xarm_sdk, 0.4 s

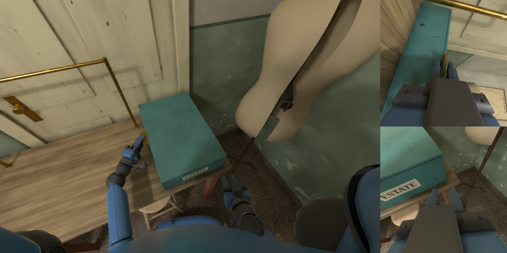R 304 -199 77, 86 0 -51, 0 -100 0, 30. L 535 194 113, 91 -40 0, 0 0 100, 20. Base. Head -6 53. Camera 104 -8 751, 60 -6 -79, -10 -100 0
right.set_servo_cartesian([303.8, -198.5, 77.2, 179.6, -59.4, 0.5])
right.set_gripper_position(267)
left.set_servo_cartesian([534.9, 193.8, 113.4, 90.0, 0.2, 66.2])
left.set_gripper_position(181)
base.move(0.0, 0.0, 0.0)
head.move(-5.7, 52.6)

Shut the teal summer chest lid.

right.set_servo_cartesian([304.0, -198.4, 77.3, 179.6, -59.4, 0.5])
left.set_servo_cartesian([535.1, 193.7, 113.3, 90.0, 0.2, 66.1])
left.set_gripper_position(305)
base.move(-0.2, 0.1, 0.0)
